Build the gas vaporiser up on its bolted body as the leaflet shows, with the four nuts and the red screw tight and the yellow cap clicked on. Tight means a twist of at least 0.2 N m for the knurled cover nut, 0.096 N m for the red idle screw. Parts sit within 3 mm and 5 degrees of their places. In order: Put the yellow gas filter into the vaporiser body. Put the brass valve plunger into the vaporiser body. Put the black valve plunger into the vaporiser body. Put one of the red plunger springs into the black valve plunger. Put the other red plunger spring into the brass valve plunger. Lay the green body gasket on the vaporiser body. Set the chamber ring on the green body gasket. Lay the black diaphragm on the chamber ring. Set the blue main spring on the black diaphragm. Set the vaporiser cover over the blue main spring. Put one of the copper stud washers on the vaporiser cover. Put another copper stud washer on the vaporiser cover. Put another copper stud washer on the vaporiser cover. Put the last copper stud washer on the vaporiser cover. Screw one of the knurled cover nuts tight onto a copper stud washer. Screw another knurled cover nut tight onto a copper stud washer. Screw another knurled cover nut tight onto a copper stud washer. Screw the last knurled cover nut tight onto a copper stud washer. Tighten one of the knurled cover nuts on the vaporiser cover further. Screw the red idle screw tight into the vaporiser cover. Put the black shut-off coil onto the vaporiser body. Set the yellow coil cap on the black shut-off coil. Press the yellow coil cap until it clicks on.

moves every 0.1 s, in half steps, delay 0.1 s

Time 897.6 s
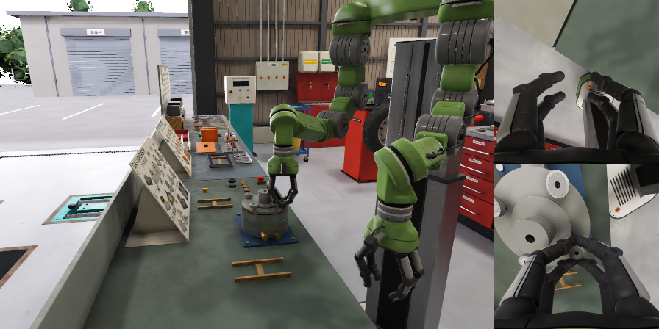C516 R528600492500600500599500484000t519494647i518505647m482506647r482494647e579550549 L570606394500600500435500576037t519527646i518474647m482474647r482527646e620541453

R500498502500622500500
R502498502500622500500
R502498502500622500500
R500498502500620500500
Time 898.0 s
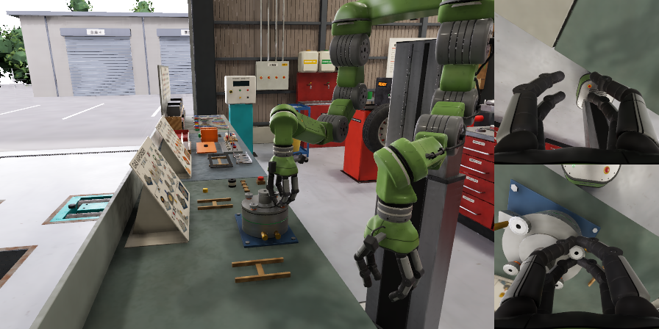C516 R528600492500600500552500415000t519494647i518505647m482506647r482494647e578553548 L570606394500600500435500576037t519527646i518474647m482474647r482527646e620541453

R501498504500620500500
R501498504500622500500
R500498502500622500500
R500498502500620500500e498504500
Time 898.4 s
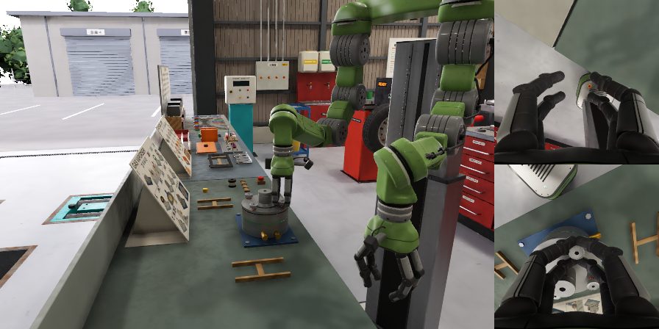C516 R528600492500600501469501405000t519494647i518505647m482506647r482494647e578557548 L570606394500600500435500576037t519527646i518474647m482474647r482527646e620541453

R503498504500620500500
R502498502500622500500
R500498502500622502500
R500498502500614502500
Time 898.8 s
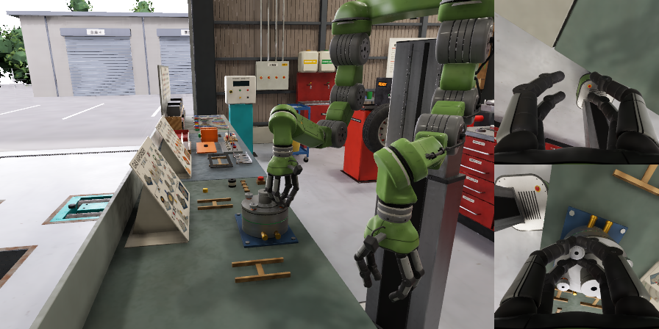C516 R528601492501600500408501462000t519494647i518505647m482506647r482494647e577558547 L570606394500600500435500576037t519527646i518474647m482474647r482527646e620541453

R502498502500572500500
R501498504500530500500
hold
hold
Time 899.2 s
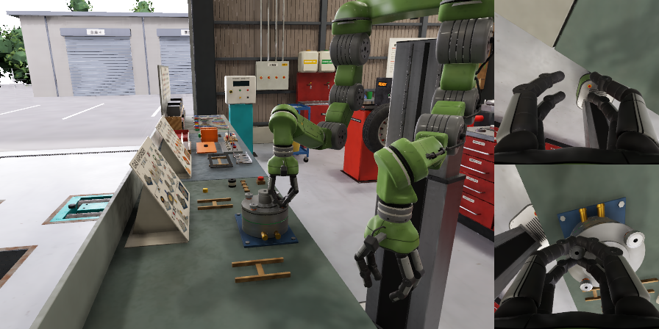C516 R528600492500600501400500505000t519494647i518506647m482506647r482494647e577560547 L571606394500600500435500576037t519527646i518474647m482474647r482527646e620541453

hold
R500496502m500490495
R500492502498492500500t500504498i500493497m500494497r500507497
R500486502498454498500t500499499i500500499m500500499r500500499
R500484502498412498500t500495500i500505500m500505500r500495500
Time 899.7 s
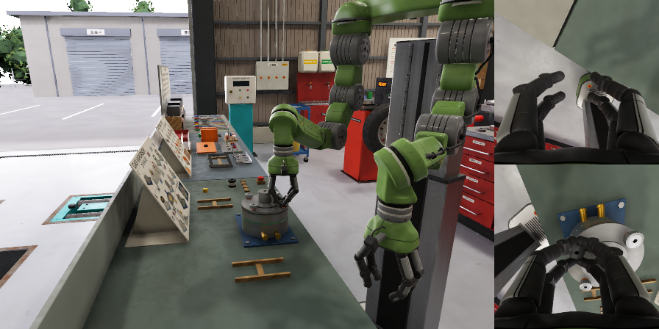C516 R528600492500600500400500499000t519494647i518506647m482506647r482494647e577560547 L570606394500600500435500576037t519527646i518474647m482474647r482527646e620541453

R503486504500390500500t500495500i500505500m500505500r500495500
R503490504500384500500i500504500
R502492502500382500500
R500496502500384500500
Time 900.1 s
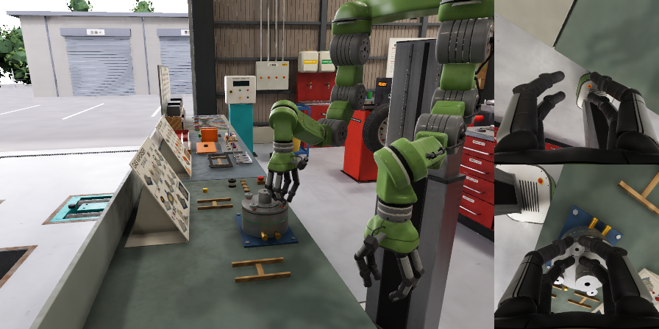C516 R528597492500600500429500429006t519488647i518511647m482511647r482489647e577557547 L571606394500600500435500576037t519527646i518474647m482474647r482527646e620541453

R500500502500384500500
R500500502500384500500
R501500504500384500500
R500498502500384500500
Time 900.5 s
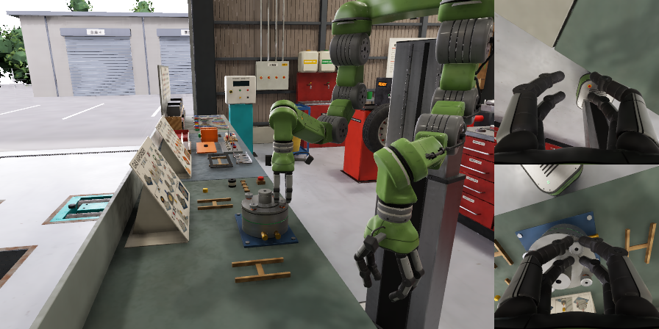C516 R528597492500600500504500400007t519488647i518511647m482511647r482489647e577554548 L570606394500600500435500576037t519527646i518474647m482474647r482527646e620541453

R502498502500384500500e502478502
R502498502500384500500
R503500504500384500500
R501500504500384500500
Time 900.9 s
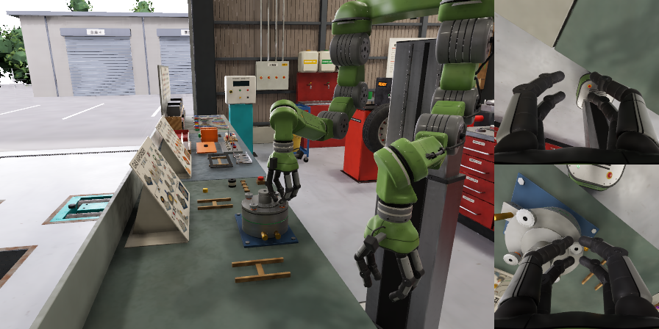C516 R528597492500600500576500435007t519488647i518511647m482511647r482489647e578550548 L571606394500600500435500576037t519527646i518474647m482474647r482527646e620541453

R500498502500384500500
R500498502500384500500
R500498502498384500500
R500500502498384500500
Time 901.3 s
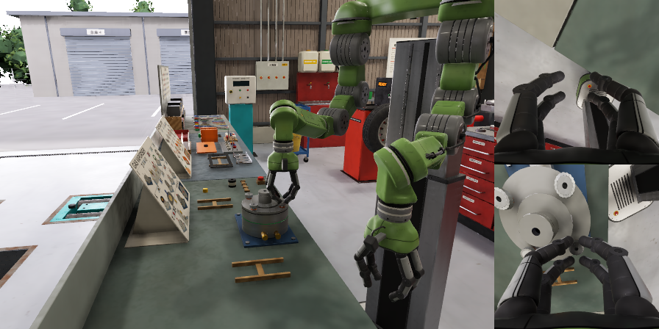C516 R528597492500600500597500522007t519488647i518511647m482511647r482489647e579547549 L570606394500600500435500576037t519527646i518474647m482474647r482527646e620541453

R503500504500384500500
R503498504500384500500
R502498502500384500500
R500498502500384500500
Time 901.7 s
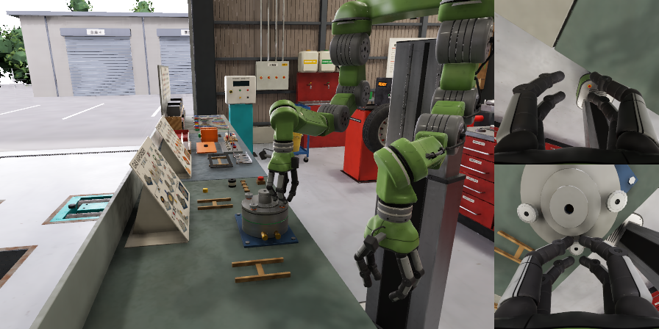C516 R528597492500600500558500582007t519488647i518511647m482511647r482489647e579544549 L570606394500600500435500576037t519527646i518474647m482474647r482527646e620541453

R500498502498384500500
R500500502498382500500e500476502
R501500504500384500500
R500498502500384500500
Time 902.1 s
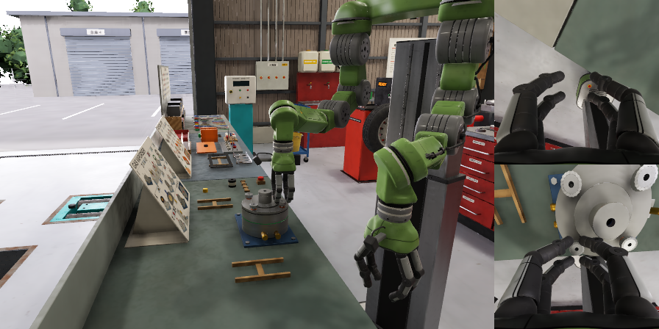C516 R528597492500600500479500598007t519488647i518511647m482511647r482489647e579540550 L570606394500600500435500576037t519527646i518474647m482474647r482527646e620541453

R500504502500384500500
R502510502498384500500
R502514502498384500500
R501514504500392500500
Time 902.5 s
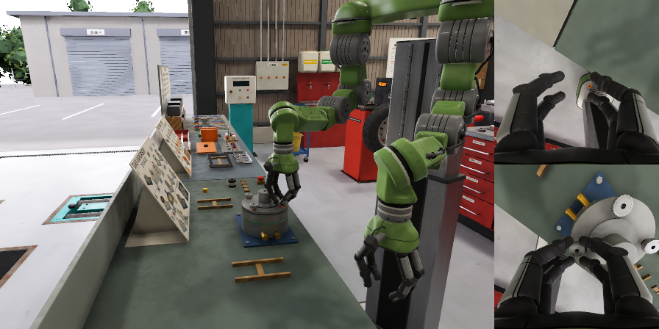C516 R528599492500600500414500551007t519488647i518511647m482511647r482489647e579537550 L570606394500600500435500576037t519527646i518474647m482474647r482527646e620541453

R501508504500430500500
R498504502500470500500
Rm500505501
Rm500505502
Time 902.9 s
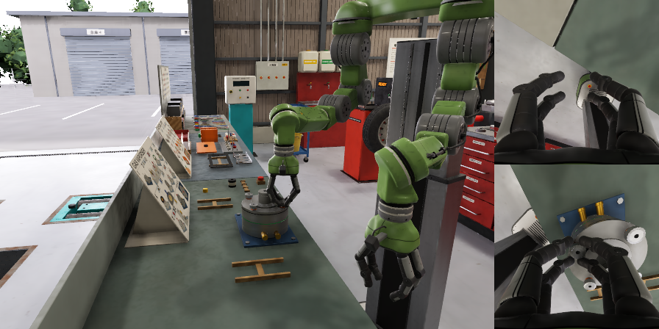C516 R528600492500600500401500511007t519488647i518511647m482508645r482489647e579536550 L571606394500600500435500576037t519527646i518474647m482474647r482527646e620541453

Rt500503500i500497500m500501502r500503500
Rt500505500i500495500m500498501r500505500
Rt500505500i500495500m500497501r500505500
R501502504m500500501
